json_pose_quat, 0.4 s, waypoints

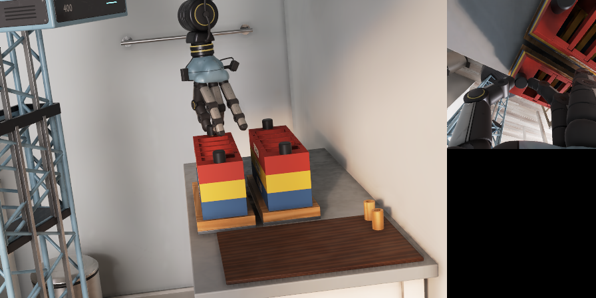R 398 184 187, 3 -2 -100, 76 -65 4, 23, tips 0 -25 176, 30 110 169, 0 22 178, -30 101 173. Base. Camera 1041 -1423 537, -35 91 -24, 94 33 -9
{"arm": {"position": [0.398, 0.184, 0.187], "rotation": [0.015, 0.908, 0.419, 0.009], "gripper": 0.023, "thumb": [0.000, -0.025, 0.176], "index": [0.030, 0.110, 0.169], "middle": [0.000, 0.022, 0.178], "ring": [-0.030, 0.101, 0.173]}, "base": [0.000, 0.000, 0.000]}

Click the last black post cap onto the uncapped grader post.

{"arm": {"position": [0.397, 0.185, 0.184], "rotation": [0.020, 0.908, 0.419, 0.007], "gripper": 0.005, "thumb": [0.000, 0.007, 0.160], "index": [0.030, 0.111, 0.169], "middle": [0.000, -0.024, 0.152]}}
